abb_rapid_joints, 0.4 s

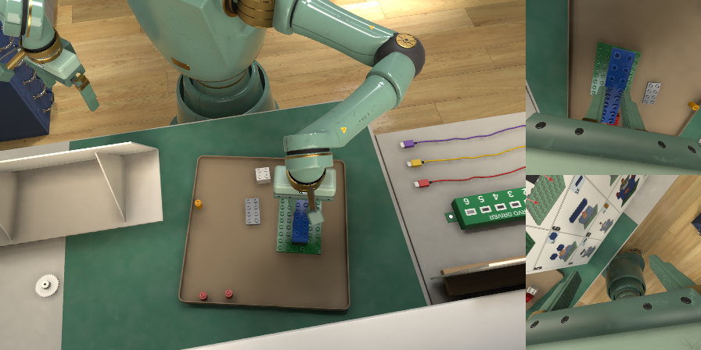R joints 133 13 -100 94 -95 103 -134, 475 -5 217, 0 0 -100, 0 -100 0, 110. L joints 118 93 -99 107 130 -116 80, 413 510 109, 0 0 -100, 45 -89 0, 24. Torso joints 200. Base. Camera 790 671 978, -40 -27 -88, -52 86 -2
T_ROB_R: MoveAbsJ [132.8,12.6,-99.7,93.9,-95.1,103.2,-134.4], vmax, fine, tool0;
T_ROB_R: g_MoveTo 110.0;
T_ROB_L: MoveAbsJ [118.3,92.7,-98.5,107.5,129.6,-116.2,80.3], vmax, fine, tool0;
T_ROB_L: g_MoveTo 24.5;
Set_torso [199.5];
Set_base [0.0,0.0,0.0];

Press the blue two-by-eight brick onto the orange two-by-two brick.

T_ROB_L: MoveAbsJ [117.8,92.8,-98.9,107.6,128.6,-114.9,79.6], vmax, fine, tool0;
T_ROB_L: g_MoveTo 0.5;
Set_base [-0.1,0.0,0.0];
